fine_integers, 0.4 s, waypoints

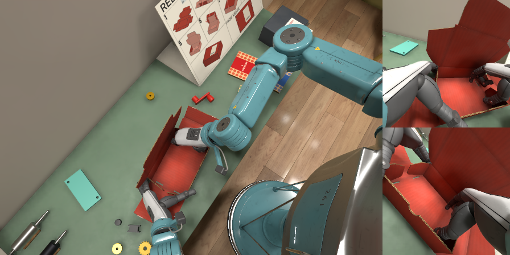R 505 -58 16, 1 1 -100, 99 15 1, 37, tips 14 11 124, 15 83 125, 6 44 73. L 508 59 35, -10 -81 -57, -98 -3 21, 96, tips 16 29 113, 20 -121 114, 4 -122 115. Base. Camera 417 109 770, 13 -29 -95, -91 -42 0
50547,-5824,1574,-20503,-23786,-157,3689,1402,1114,12363,1477,8250,12494,622,4355,7284,50778,5907,3485,17089,-14820,6583,9600,1565,2854,11316,2025,-12122,11404,415,-12213,11460,0,0,0

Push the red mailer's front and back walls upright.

50373,-5957,540,-20351,-23882,-94,3840,1530,934,12409,1466,8443,12530,623,4356,7296,50908,5303,2756,17354,-15057,7199,9600,1469,2497,11562,2074,-11918,11495,415,-12219,11441,18,-59,4
